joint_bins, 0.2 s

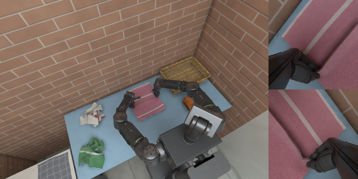R joints 69 20 -95 58 76 -65 31, 564 -123 27, -52 -9 -85, 83 15 -53, 0, tips 14 34 105, 17 42 105, 5 43 108, -10 38 102, -23 40 92. L joints 74 19 -105 58 84 -61 35, 563 123 26, -53 7 -85, -84 11 53, 0, tips 12 -32 105, 19 -42 105, 6 -42 108, -10 -38 102, -23 -40 92. Torso joints 780. Base. Camera -35 286 1328, 50 -16 -85, -42 -91 -7

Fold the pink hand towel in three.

128 128 128 128 128 128 128 0 128 127 129 128 129 129 128 129 129 128 128 128 128 129 128 128 128 128 127 128 128 128 0 128 129 129 128 127 129 128 127 128 128 127 128 128 128 128 128 128 128 128
